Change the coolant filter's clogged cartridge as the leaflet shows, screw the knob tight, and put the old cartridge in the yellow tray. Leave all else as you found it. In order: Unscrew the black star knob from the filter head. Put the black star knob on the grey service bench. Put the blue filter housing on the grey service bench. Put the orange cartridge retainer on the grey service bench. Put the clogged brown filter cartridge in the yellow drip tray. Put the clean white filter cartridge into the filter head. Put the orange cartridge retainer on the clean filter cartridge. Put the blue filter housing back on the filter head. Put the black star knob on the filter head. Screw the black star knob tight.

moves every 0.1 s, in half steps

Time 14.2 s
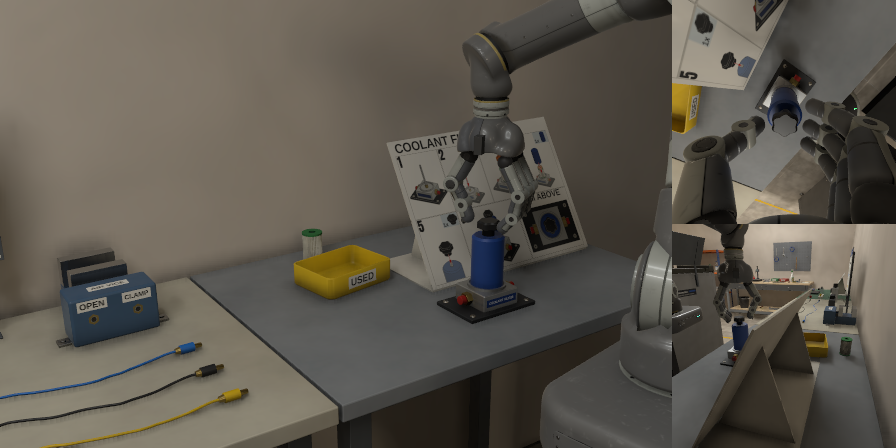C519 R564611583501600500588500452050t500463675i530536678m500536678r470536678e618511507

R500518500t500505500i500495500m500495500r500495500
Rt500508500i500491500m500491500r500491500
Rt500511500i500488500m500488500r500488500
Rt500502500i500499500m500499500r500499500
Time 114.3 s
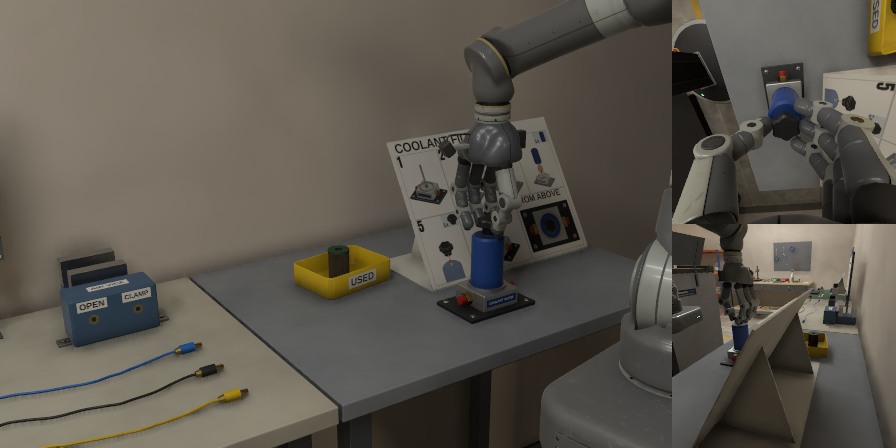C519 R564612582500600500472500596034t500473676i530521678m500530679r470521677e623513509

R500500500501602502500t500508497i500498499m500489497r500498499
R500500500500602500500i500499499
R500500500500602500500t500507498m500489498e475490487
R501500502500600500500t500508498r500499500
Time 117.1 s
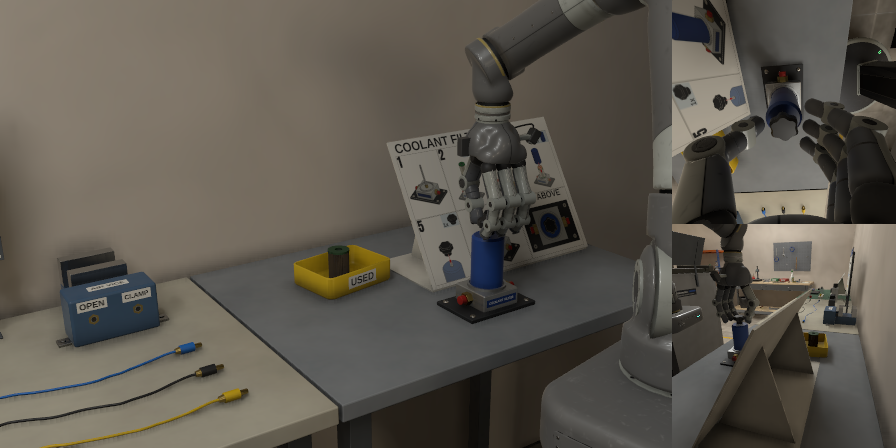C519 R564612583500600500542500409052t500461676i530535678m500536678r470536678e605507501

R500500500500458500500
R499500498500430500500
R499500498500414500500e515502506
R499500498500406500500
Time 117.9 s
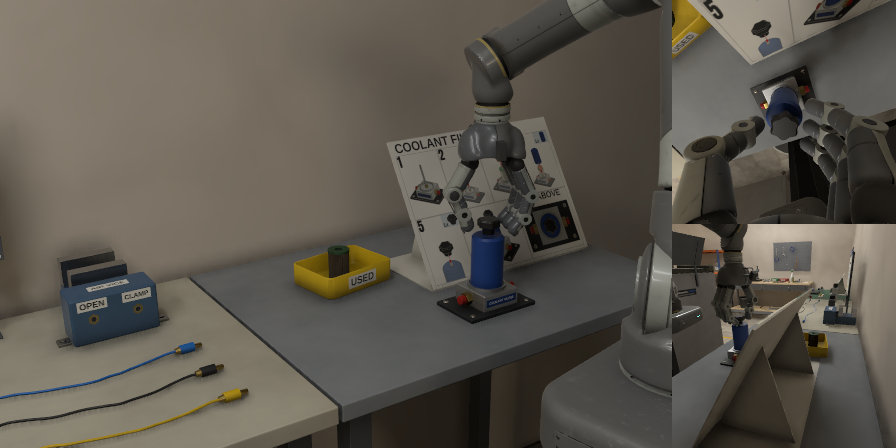C519 R564612583500600500598500521052t500461676i530536678m500536678r470536678e611508503

R500500500500400500500e519506508
R502500499499400498500
R502500499499398498500e524508512
R500498500500398500500
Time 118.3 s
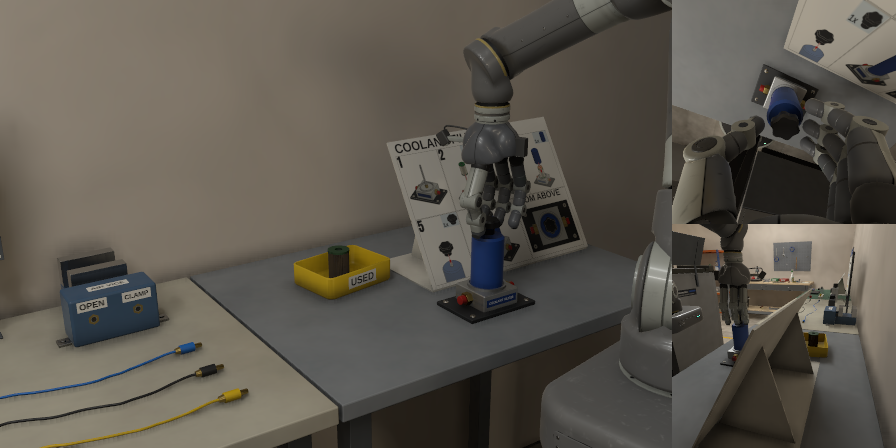C519 R564612582500600500554500584052t500461676i530536678m500536678r470536678e615509505

R502500499500400500500
R502500499500400500500e528512514
R502500499500398500500
R503500500499398498500
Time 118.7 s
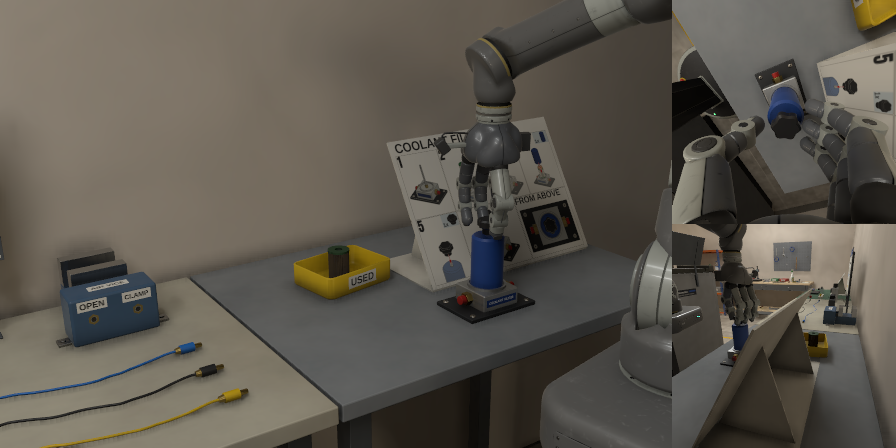C519 R565612582500600501478499597052t500461676i530536678m500536678r470536678e621511507

R501500502499400498500e530516522
R500500503500400500500
R501500502500400500500e531520521
R500500500499398498500
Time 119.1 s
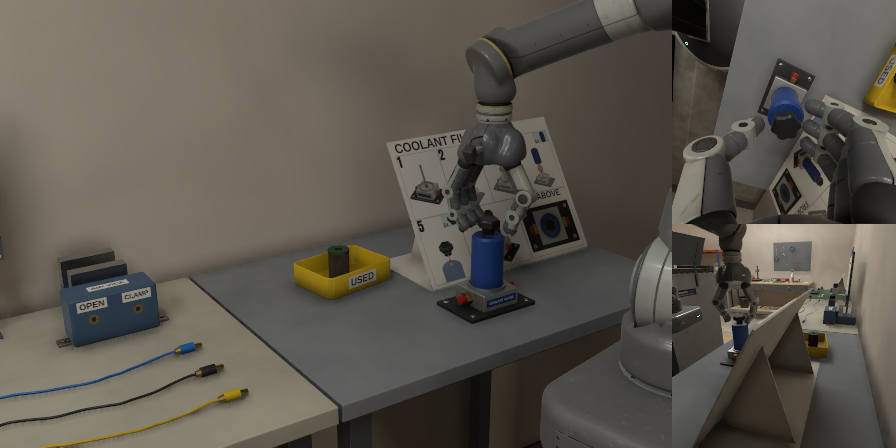C519 R564612582500600500415500553052t500461676i530536678m500536678r470536678e628515511

R500500500499398498500
R501502502499400498500e527522519
R501502502500400500500
R498500501500400500500
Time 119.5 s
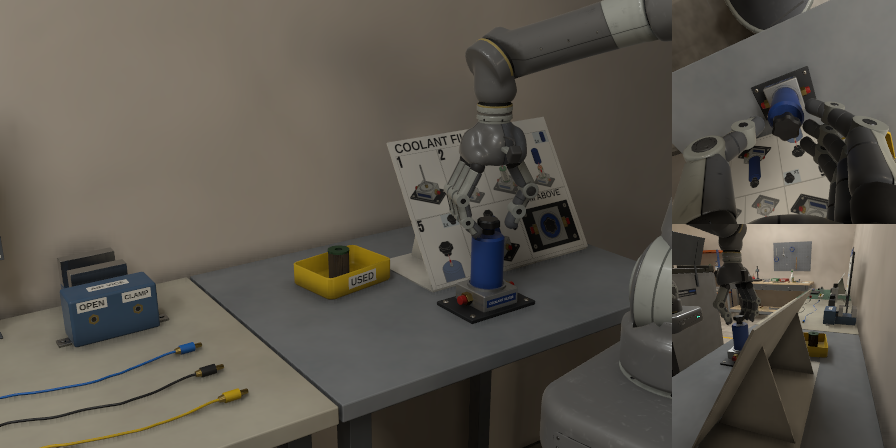C519 R565612583499600500403500477052t500461676i530536678m500536678r470536678e634520516

R497500500500404497500t500503500i500498500m500498500r500498500e520520520
R500500500500410497500t500511500i500490500m500489500r500489500
R501500502500418500500t500512500i500489500m500488500r500488500
R500500500500448500500t500502500i500499500m500499500r500499500
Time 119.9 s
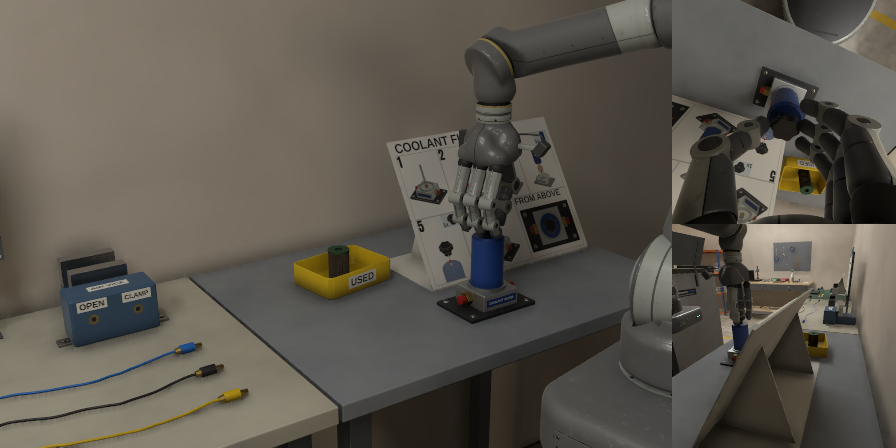C519 R564612583500600500437500422036t500470676i530527678m500530678r470527678e638524519

R500500500500482500500t500507498i500499499m500498499r500499499
Rt500514495i500496498m500493497r500496498
Rt500526490i500486496m500485496r500486496
Rt500523491m500485496
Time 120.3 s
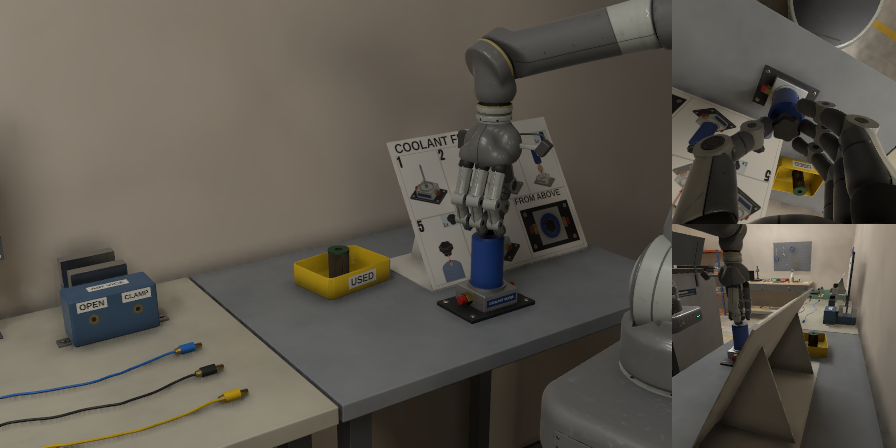C519 R565612583500600500440500420033t500475674i530521675m500531678r470521675e638524519

Rt500521492i500491498m500483496
R498498497500504500500i500495500m500481496r500496500
R496498495500532500500t500518493i500498500
R496498495500564500500t500516494i500500501m500481496r500500501e488488491
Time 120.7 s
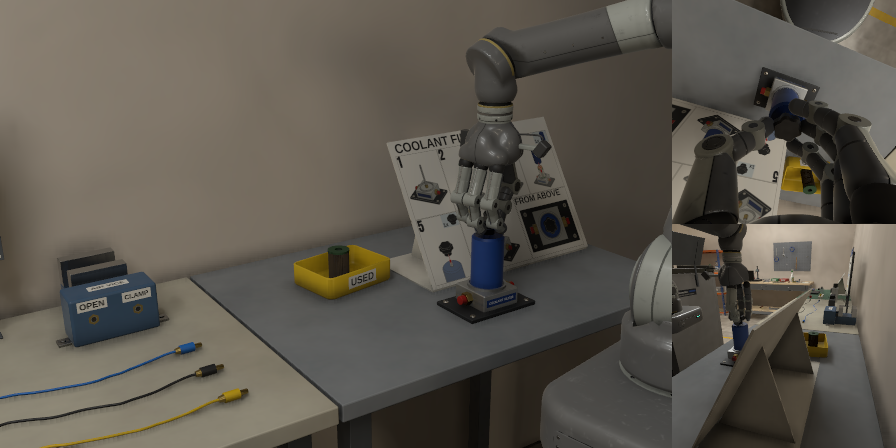C519 R565612583500600500427500432033t500476674i530514674m500532678r470515675e638524519

R496498495502584499500t500514496i500502501m500485497r500501501
R496500495500594500500t500512496i500503501m500486497r500503501
R498500497500600500500t500510497i500504501m500487497r500503501e477480483
R498500497500602500500t500509497i500504501m500488497r500504501
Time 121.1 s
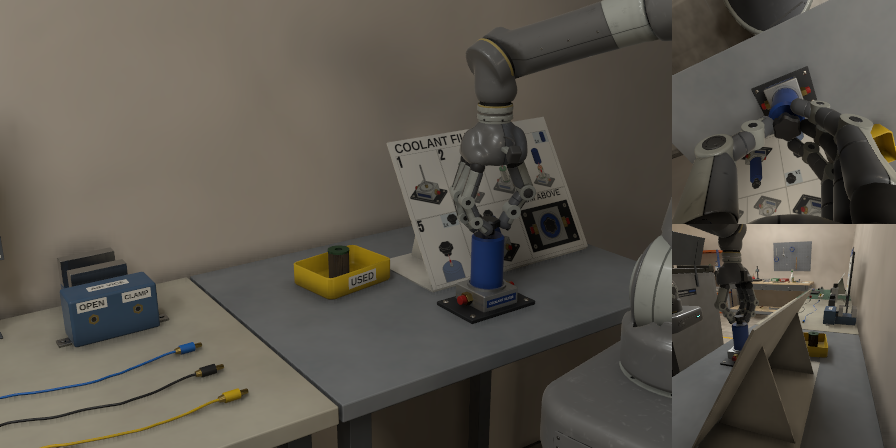C519 R565612583500600500400500498033t500475675i530518675m500531678r470517676e634520516

R496500498502604499500t500507498i500504501m500489498r500504501e474478482
R497500500502604499500t500507498m500488498
R498500501501602502500
R498500501501600502500t500509497i500500501m500488497r500499500
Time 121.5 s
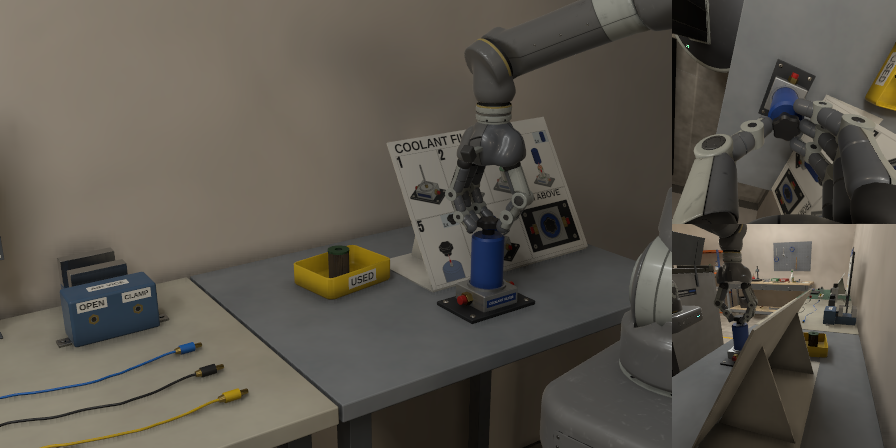C519 R564612582500600500429500570034t500474675i530521676m500531679r470520676e627515511

R498500501500600500500t500510497i500499500r500499500e472486484
R498500501500602500500m500487497
R501500502501602502500
R501500502501602502500m500488497e476488485
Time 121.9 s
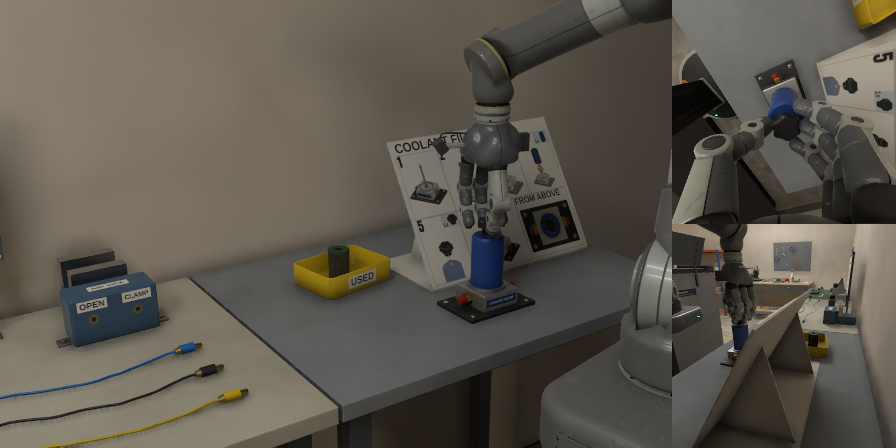C519 R564612582500600500500500600033t500474675i530520676m500531679r470519676e620511507

R501500502500602500500t500509497
R501500502500602500500
R503500500500602500500t500508498r500501500e477490487
R503500500500602500500
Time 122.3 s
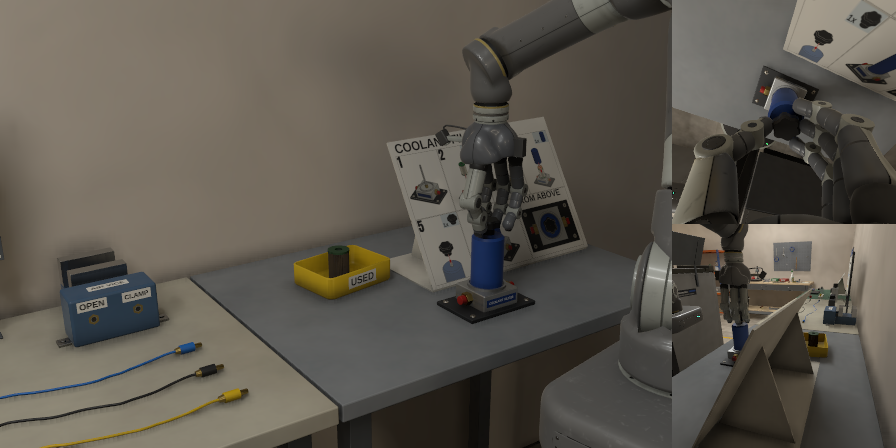C519 R563612583500600500571500570034t500473676i530520676m500530679r470520676e615509505

R504502502500602500500
R504500499500602500500i500501500m500489497e483494491
R504500499500602500500
R504502499500602500500
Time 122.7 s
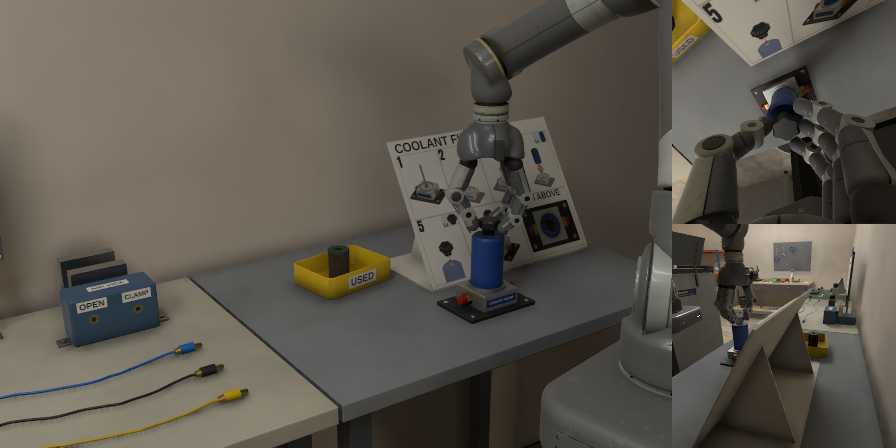C519 R563612583500600500600500499034t500473676i530520676m500530678r470520676e610508503

R503502498500602500500e485496491
R503502498500600500500
R503502498500598500500
R503502498500594500500
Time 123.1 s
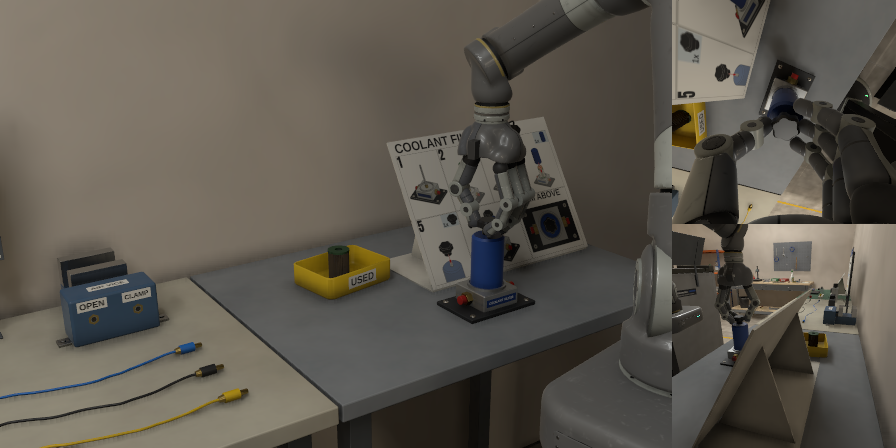C519 R564612583500600501571501429034t500473676i530521676m500530678r470520676e607507501

R503502498500588500500e495498496
R502502496500566500500t500505499m500495499
Rt500499500m500499500
R502500496499506498500t500498500i500502500m500502500r500502500
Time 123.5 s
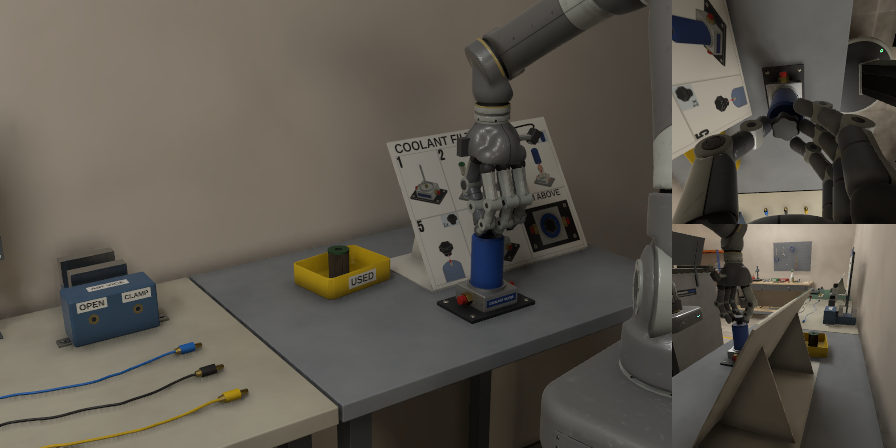C519 R564612583500600501539501408035t500471676i530521676m500530679r470520676e606507501

Rt500497500i500503500m500503500r500503500
R500502497500496500500t500497500i500505500m500505500r500505500
R499502498500492500500t500493500i500510501m500508500r500510501
R500500500500474500500t500491499i500511501m500505499r500512501
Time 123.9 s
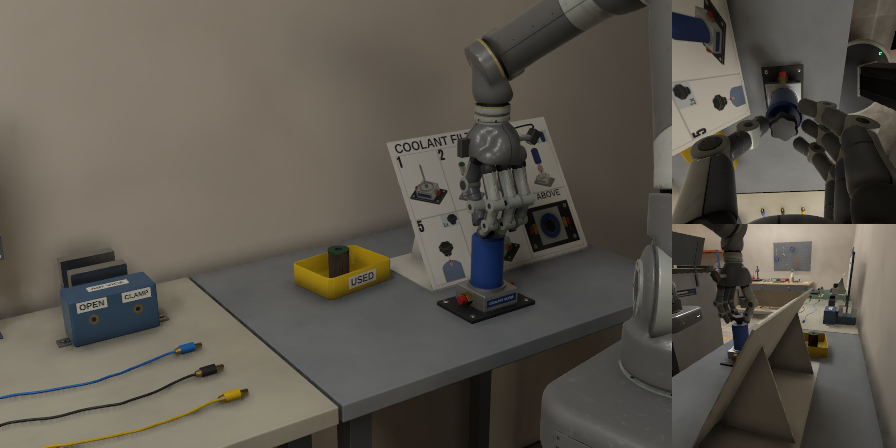C519 R564612583500600501544500410047t500466676i530528677m500536679r470527677e605507501

R500500500500446500500i500510501m500502499r500510501
R499500498499422498500t500497500i500506501m500499500
R499500498499410498500r500503501e515504509
R498500501500404500500
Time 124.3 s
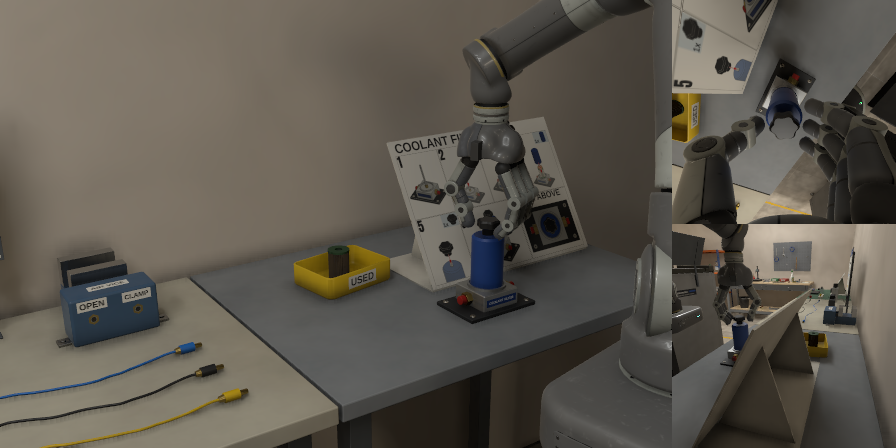C519 R564612583501600500588500452052t500461676i530535678m500536678r470535678e607507502

R502500499498400501500
R500500497500398500500
R500500500500400500500e519506508
R500500500499400498500
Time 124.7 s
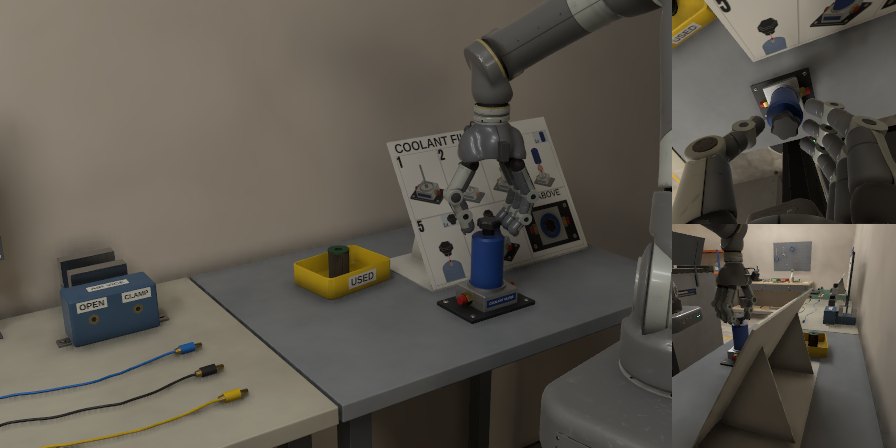C519 R564612583500600500596500528051t500462676i530535678m500536678r470536678e611508503

R503500500499398498500e521506511
R500500497500398500500
R500500497500400500500e526508511
R502500499499400498500
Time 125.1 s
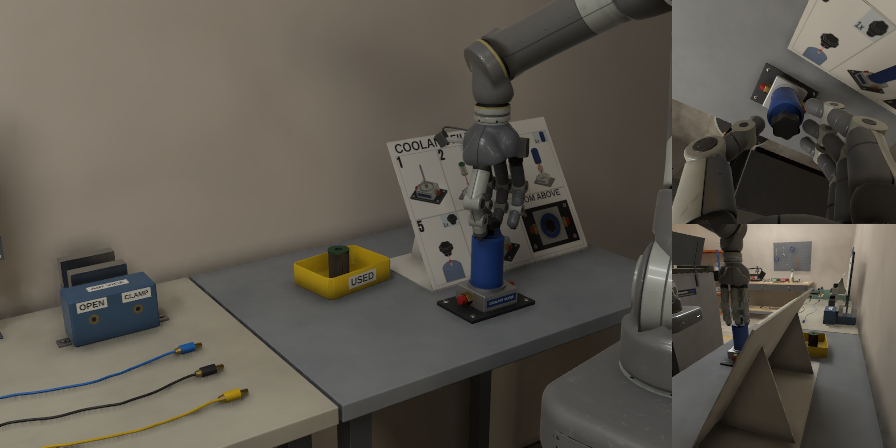C519 R564612582500600501547499588051t500462676i530535678m500536678r470536678e616509505

R501500502499400498500
R500500500500400500500e527512515
R502500499498398501500
R503500500499398498500
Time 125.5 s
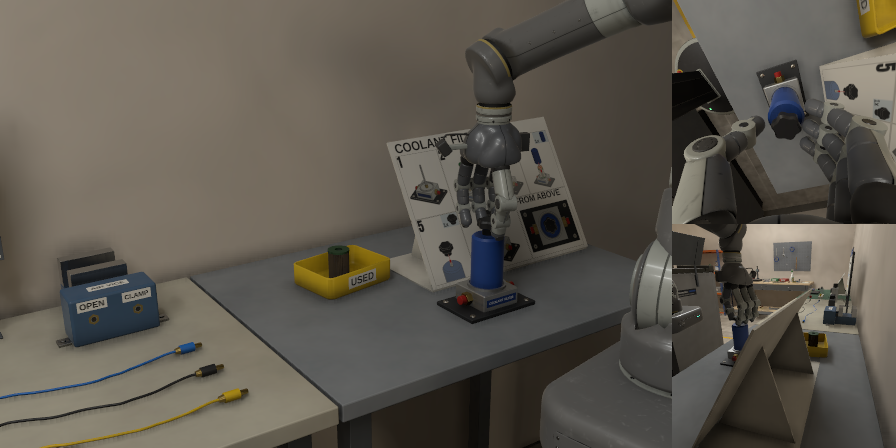C519 R565612582500600500470500595051t500462676i530535678m500536678r470536678e622512508

R501500502499400498500e529516521
R500500500499400498500
R502500503500398500500e531520521
R501500502500398500500
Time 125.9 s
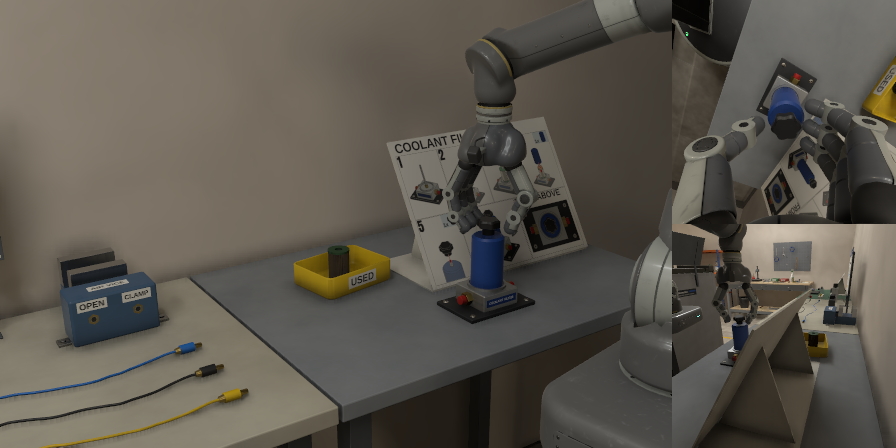C519 R565612583500600500411500545051t500462676i530535678m500536678r470536678e628516512

R500500500499400498500e529522521
R500500500499400498500
R500500503500400500500
R498500501500402500500e522522519
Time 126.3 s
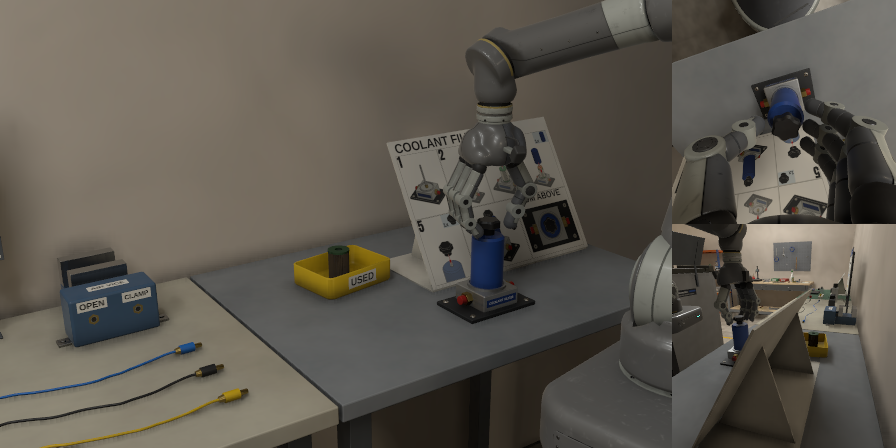C519 R565612583500600500405500469051t500462676i530535678m500536678r470536678e634520516

R498500501502404499500t500507500i500494500m500494500r500494500
R501502502500412497500t500506500i500497500m500496500r500497500
R500500500499430498500t500509498i500496499m500495499r500495499e512516516
R497500500500462500500t500504500i500496500m500495500r500495500
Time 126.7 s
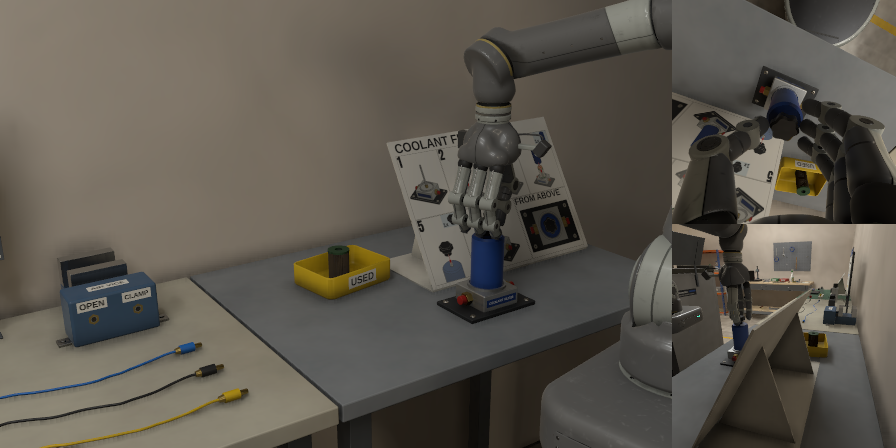C519 R564612583500600500439500421040t500468676i530531678m500532678r470531678e638524520

Rt500505500i500496500m500495500r500495500
Rt500504500m500501500r500495500
Rt500504500i500496500m500501500r500495500
Rt500501500i500499500m500498500r500499500
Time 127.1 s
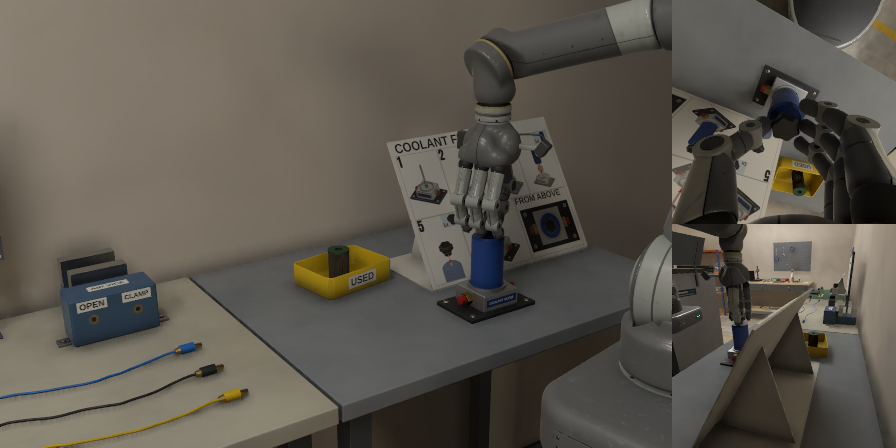C519 R565612583500600501440500420037t500471676i530527678m500531678r470525678e638525520

Rt500510497i500496499m500492498r500496499
R499500498500512500500t500518493i500492497m500487496r500492497
R502500499500546500500t500523491i500489497m500485496r500489497
R500500497500574500500t500521492i500492498r500492497
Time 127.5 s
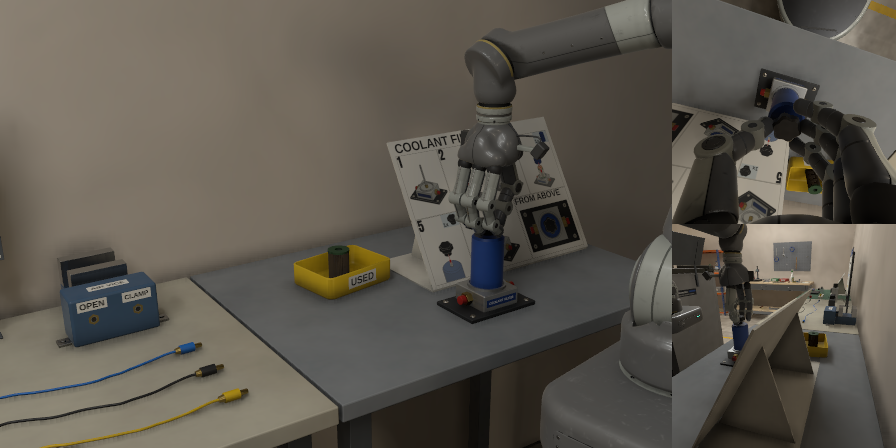C519 R565612583500600500423500437033t500475675i530519675m500531678r470517676e638524519

R499498496500590500500m500483496r500495499e483482485
R496498495500596500500t500516494i500499500r500499500
R496498495501600502500t500514496i500501501m500486497r500501501
R496498498501602502500t500511497i500503501m500487498r500503501e477480480
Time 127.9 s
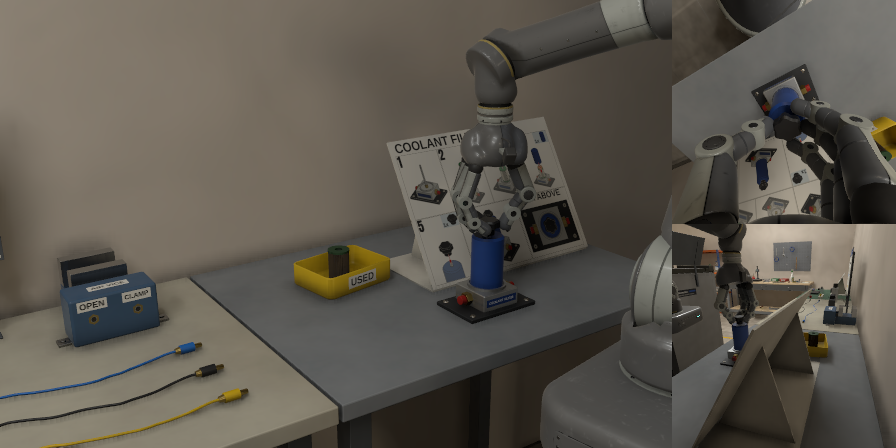C519 R565612583500600500400500506033t500475675i530517675m500531678r470515675e633519515

R496498498500602500500t500510497i500503501m500488498r500503501
R497500500500602500500t500507498i500504501m500489498r500504501
R497500500500602500500t500506498i500504501m500490498r500504501e471480482
R498500501500602500500t500505498m500491498
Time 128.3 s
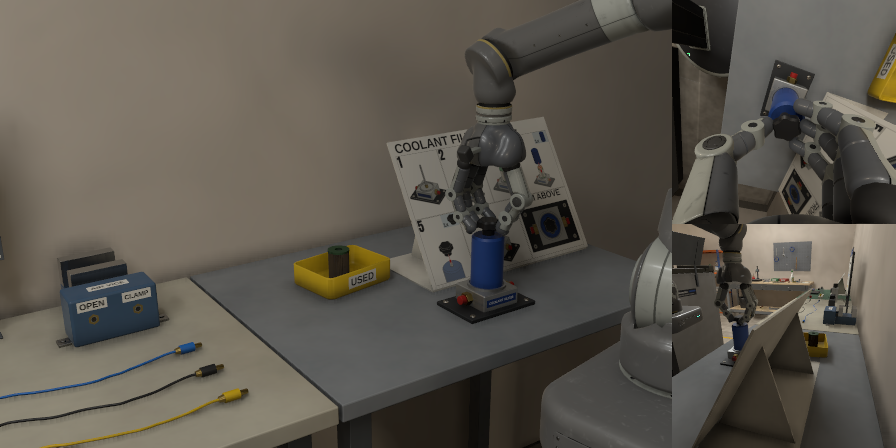C519 R564612582500600500434500575034t500474675i530521676m500531679r470519676e627515511

R498500501500604500500m500489498e472484484
R498500501502602499500t500507498
R501500502501600502500t500510497i500499500m500488497r500499500
R501500502501602502500t500512497i500498500m500488497r500498500e475488484
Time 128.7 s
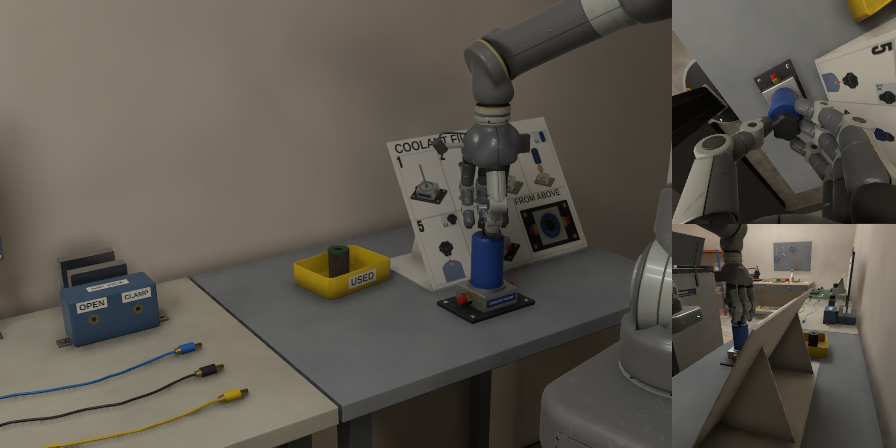C519 R564612582500600500507500600034t500474675i530522677m500531679r470520676e620511507

R501500502500602500500
R501500502500602500500m500487497
R501500502500602500500t500509497m500490498e479490489
R504500502500602500500t500507497i500501500r500501500
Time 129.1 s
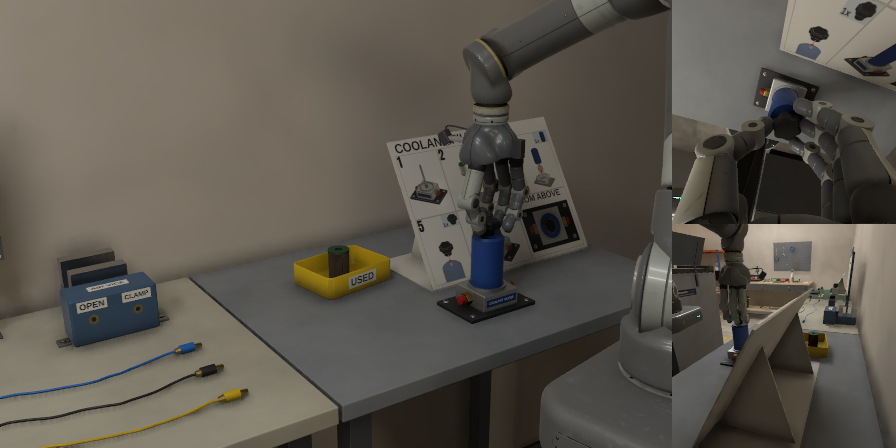C519 R563612582500600500576500565033t500474676i530520677m500531679r470519676e614509505

R504500502500602500500t500505499i500503501m500491498r500503501
R503500500500602500500t500505499m500492498e483496491
R504500499500602500500t500507498m500491497
R504500499500602500500m500491498
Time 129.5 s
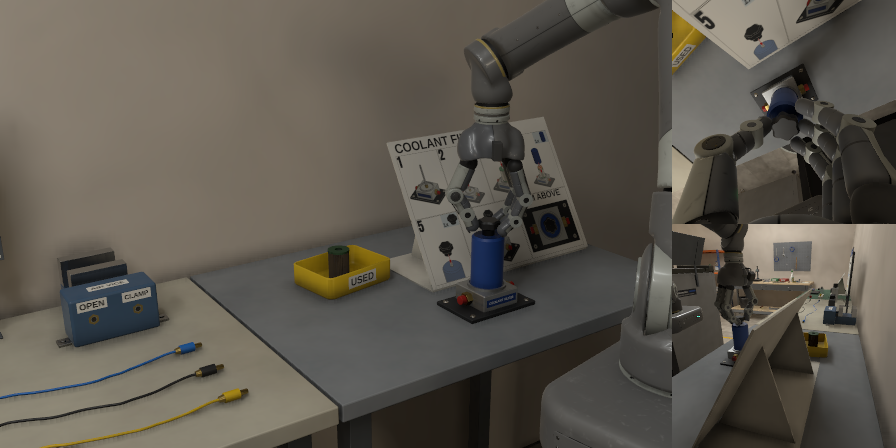C519 R564612583500600500600500491034t500472676i530523677m500529679r470521677e610508503

R502502499502600499500m500492498e487496493
R503500498500600500500
R504500499500598500500t500508498i500499500r500499500
R502502499500592500500t500509498
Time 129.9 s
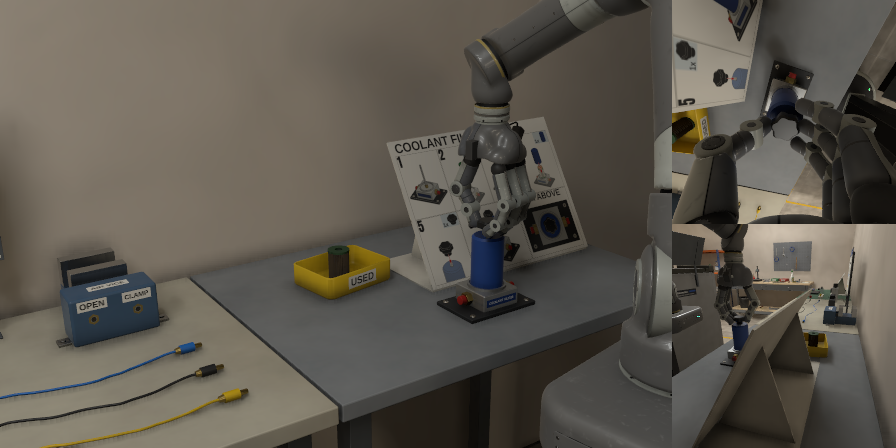C519 R564612583500600500565500424034t500472676i530523677m500529679r470521677e607507501

R503500498500582500500t500508498m500493499
R503500498500550500500t500503499m500497499
R500502497500516500500t500499500i500501500m500501500r500501500
Rt500498500i500503500m500502500r500503500
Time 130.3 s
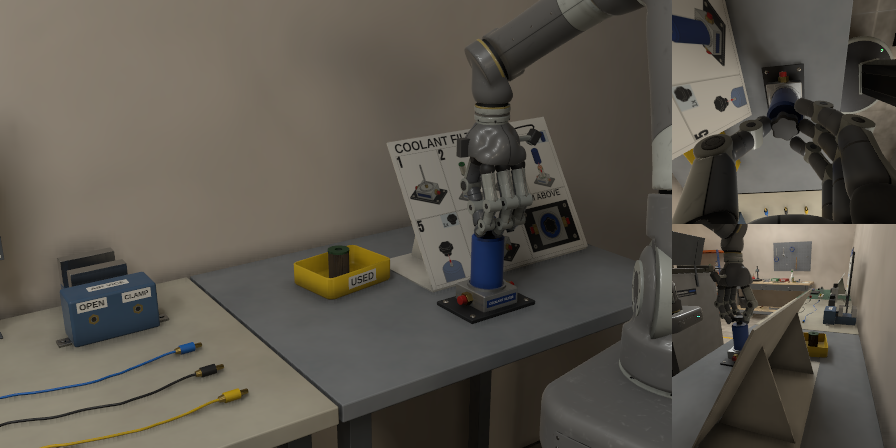C519 R564612583500600501539501408036t500471676i530523677m500530679r470521677e605507500

R502500499t500497500i500505500m500503500r500505500
R502500499499496498500t500496500i500506500m500504500r500506500
R502500499499490498500t500490499i500511500m500508499r500512500
R499500498500464500500m500504499r500511500e511502504
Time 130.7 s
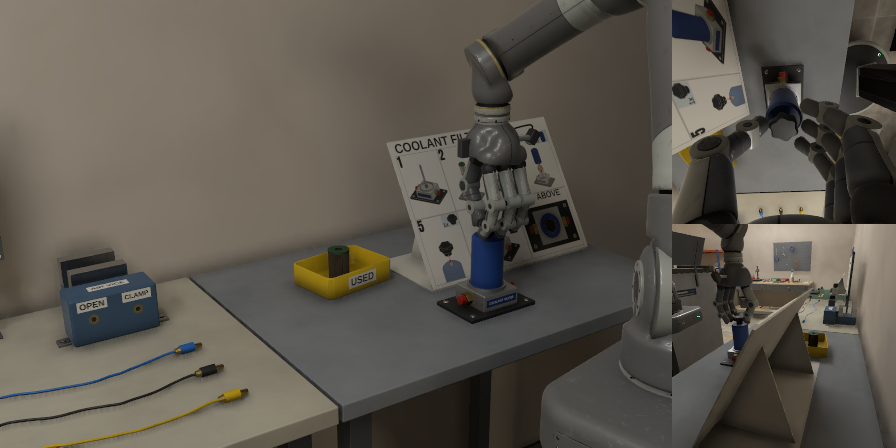C519 R564612583500600500546500411048t500465676i530531678m500536678r470530677e605507501

R499500498500434500500t500495500r500509501
R500500500500416500500
R497500500500406500500
R500500500500402500500i500501501e516504508
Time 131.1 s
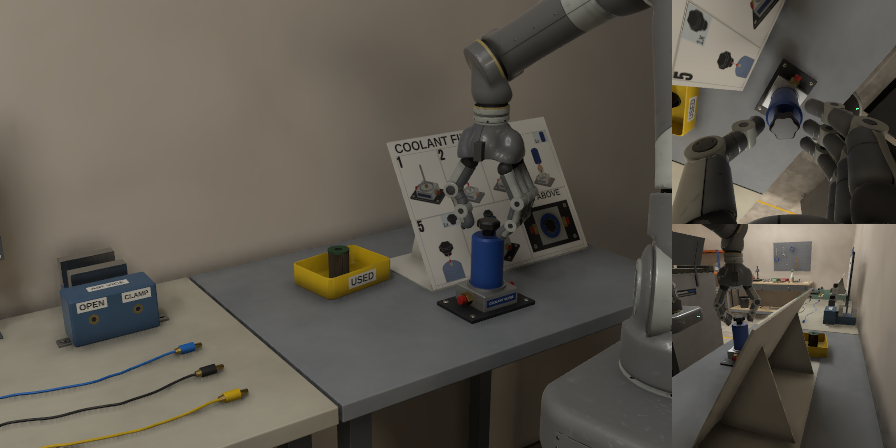C519 R564612583500600500591500459052t500462676i530535677m500537678r470536678e607507501

R502500499500400500500
R502500499500400500500
R499500498499398498500e520504510
R499500498499398498500
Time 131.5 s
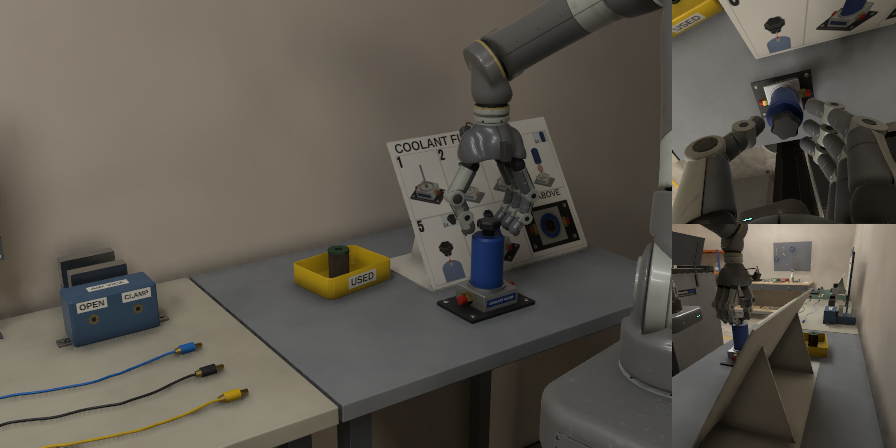C519 R564612583500600500593499536052t500462676i530536678m500537678r470536678e611508503

R503500500500400500500
R502500499500400500500e525508509
R500500497500400500500
R503500500499398498500
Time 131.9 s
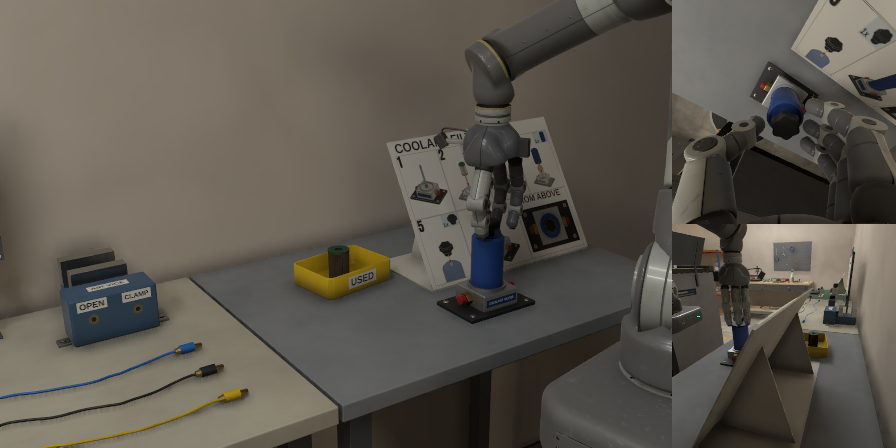C519 R564613582500600501540499592052t500462676i530536678m500537678r470536678e616509505

R500500500499398498500e528512516
R500500500500398500500
R503500500499400498500
R502500499499400498500e531516521
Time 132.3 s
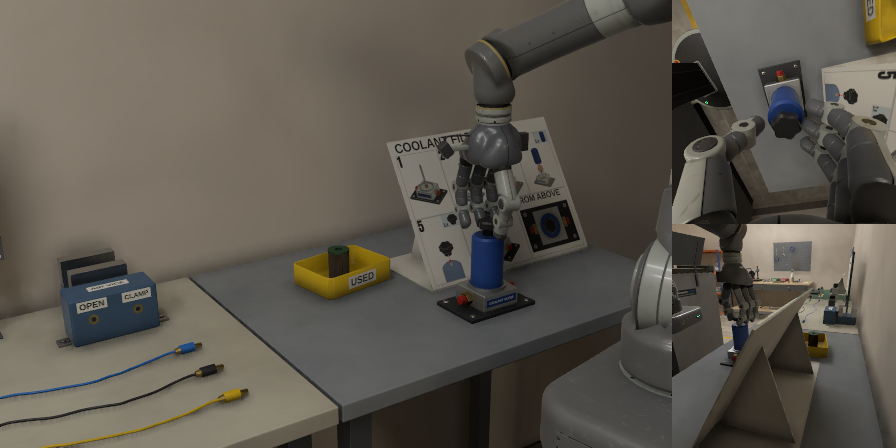C519 R564612582500600501463500593052t500462676i530536678m500537678r470536678e622512508

R498500501500400500500
R502500503500400500500
R501500502499398498500e530522522
R500500500499398498500
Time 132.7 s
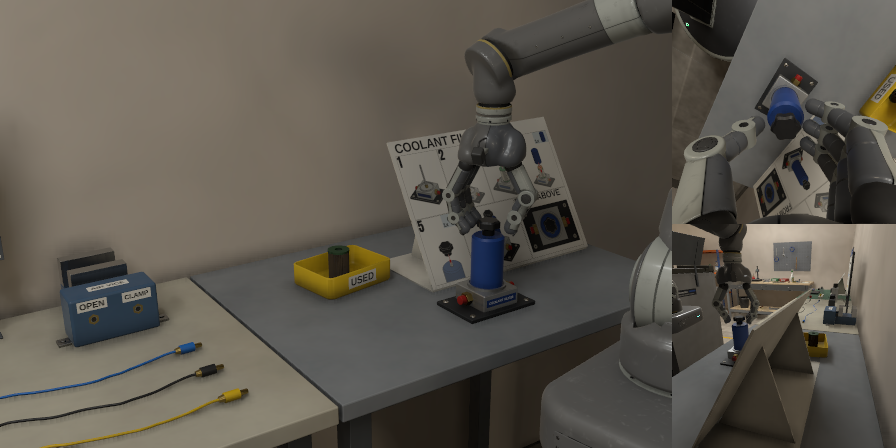C519 R564612583500600500408500538052t500462676i530536678m500537678r470536678e629516512

R501500502499400498500
R501500502499400498500e524522522
R498500501500400500500
R498502501500402500500t500502500i500498500r500499500
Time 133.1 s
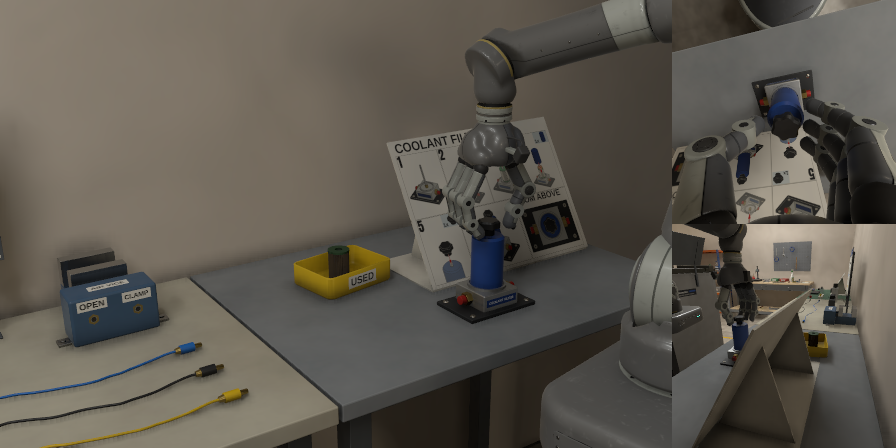C519 R565612583500600500407500462052t500462676i530536678m500537678r470536678e635521517

R500500500499408498500t500510500i500490500m500491500r500490500e519520518
R498500501500416497500t500513500i500487500m500488500r500488500
R501500502500442500500t500513500i500487500m500488500r500487500
R499500498500476500500t500506500i500494500m500501500r500494500
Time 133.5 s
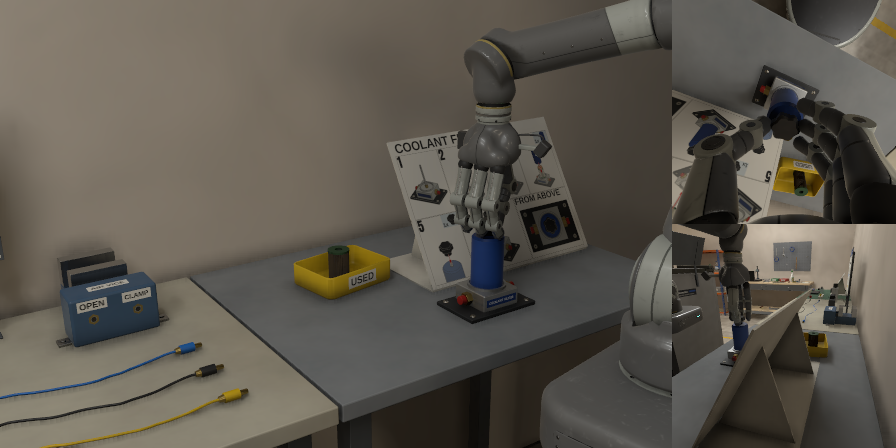C519 R564612583500600500439500420035t500472677i530524679m500530679r470524678e638524520

Rt500502499i500499499m500498499r500500499
Rt500511496i500496498m500493498r500497498
R499500498500500500500t500520492i500492497m500487497r500492497
Rt500525489i500489496m500484495r500489496
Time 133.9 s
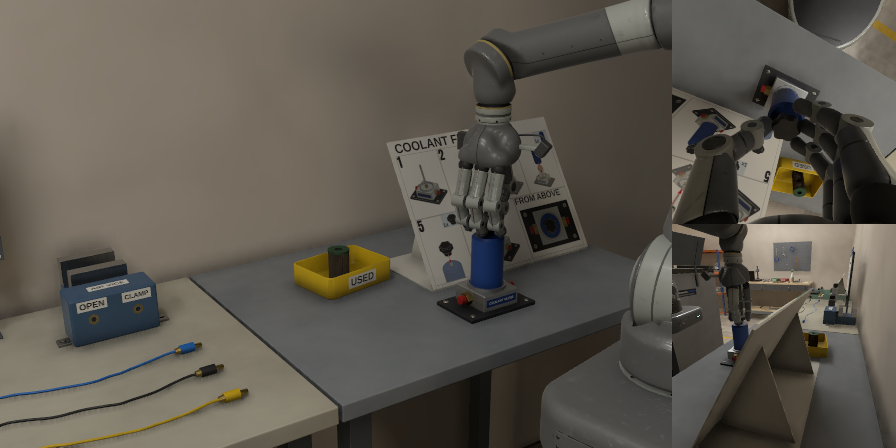C519 R565613583500600500440500420033t500474676i530518676m500530678r470519676e638524520

R499500498500502500500t500524490
R498498497500520500500i500494498m500482495r500494498
R498498494500548500500m500481495e494492492
R498498494500572500500m500480495r500498500
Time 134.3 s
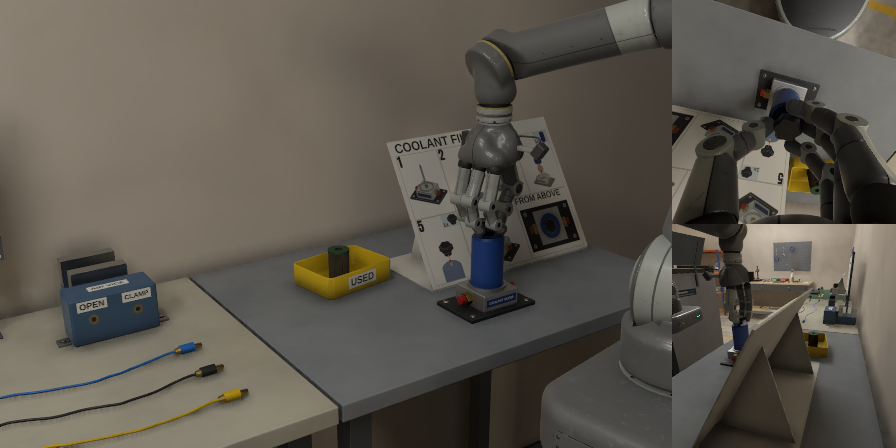C519 R565613583500600500422500438032t500476675i530511674m500532678r470512674e638524519

R496498495500588500500
R496498495500596500500e479480483
R495498496502600499500
R496498498502602499500
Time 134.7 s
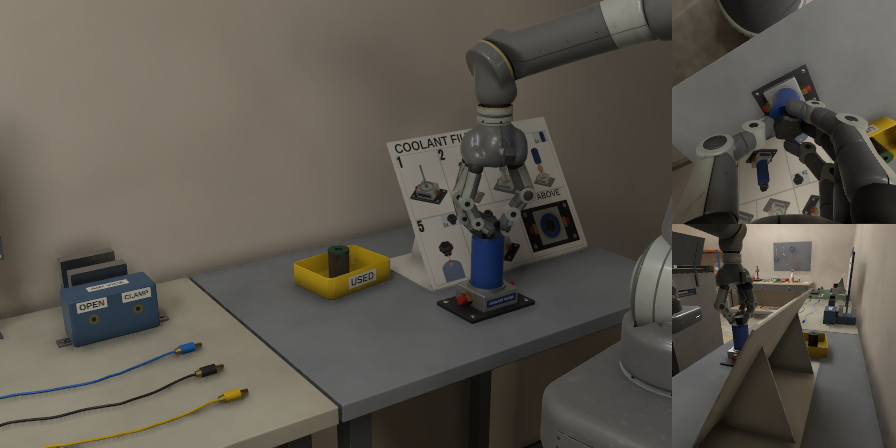C519 R565613583500600500400500507032t500476675i530510674m500532678r470511674e633520516

R496498498503602500500t500520492r500501500e474478480
R494498499501604502500
R496498501500604500500
R497498502500602500500e469482483
